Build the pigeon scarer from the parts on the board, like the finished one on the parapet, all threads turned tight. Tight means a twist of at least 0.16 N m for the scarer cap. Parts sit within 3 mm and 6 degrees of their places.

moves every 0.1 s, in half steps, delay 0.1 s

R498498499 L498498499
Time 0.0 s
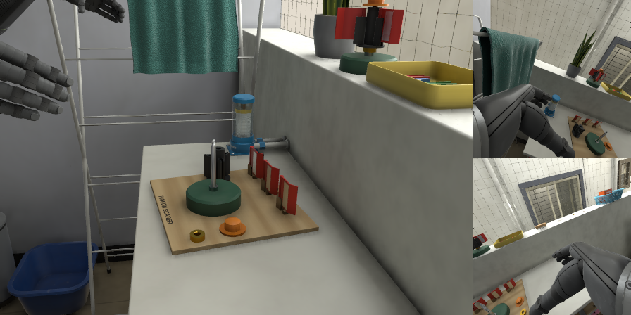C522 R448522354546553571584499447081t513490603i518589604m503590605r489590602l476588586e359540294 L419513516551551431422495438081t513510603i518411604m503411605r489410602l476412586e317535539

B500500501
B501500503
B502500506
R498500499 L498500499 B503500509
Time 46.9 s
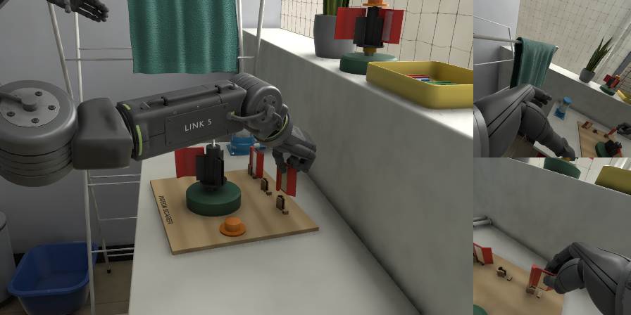C522 R521573427491592538594495534000t513533604i520543605m506544604r492534552l482533547e442538359 L409513518563551441434495425081t513510603i518411604m503411605r489410602l476412586e304532539

R399422499500478500500r500500498l500500498
R390426499500476500500
R394434500500478500500r500500498l500501498
R413454501501482503500
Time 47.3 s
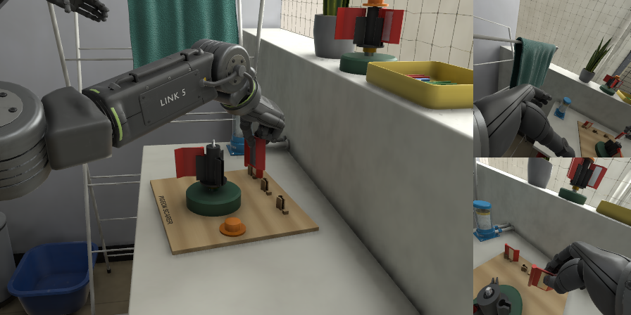C522 R504560427487592537589494546000t513533604i520543605m506544604r492534550l482534545e439536346 L409512518563551441434495425081t513510603i518411604m503411605r489410602l476412586e304532539

R437478501501486503500
R464494501r500501498l500501499
hold
hold
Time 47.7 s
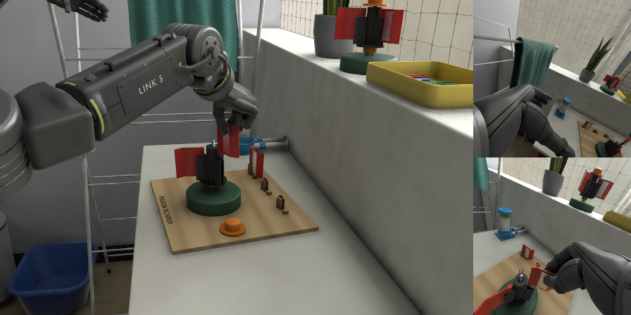C522 R496557427484592536586495551000t513533604i520543605m506544604r492535548l482535543e437535342 L409513518563551441434495425081t513510603i518411604m503411605r489410602l476412586e304532539

R496498498
hold
Rr500501499l500500499
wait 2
R498502499498502499500
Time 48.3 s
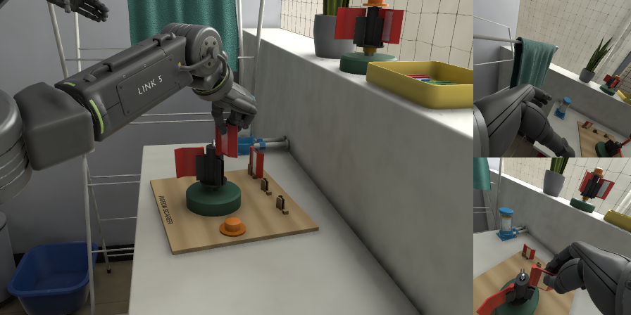C522 R496557427484592536586495551000t513533604i520543605m506544604r492536547l482535542e437535342 L409513518563551441434495425081t513510603i518411604m503411605r489410602l476412586e304532539

R496506500496504498500
R496510500496504498500
R496514500
R498518499
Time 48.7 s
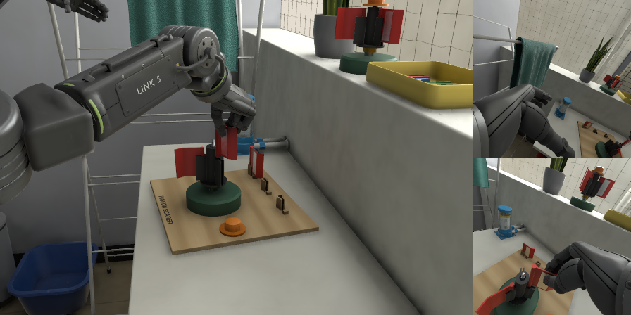C522 R496559427485593535587495549000t513533604i520543605m506544604r492536547l481535542e437536342 L409513518563551441434495425081t513510603i518411604m503411605r489410602l476412586e304532539

R498520499
R499516497
hold
hold
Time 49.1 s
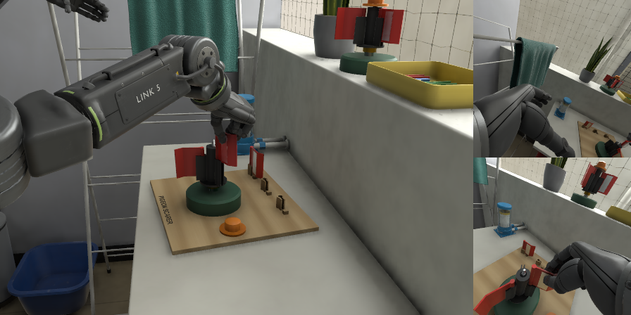C522 R496562427485593535587495549000t513533604i520543605m506544604r492536547l481535542e437537342 L409513518563551441434495425081t513510603i518411604m503411605r489410602l476412586e304532539

hold
R498498499
hold
R499506497
R500518496505500503500
R501534494507500503500
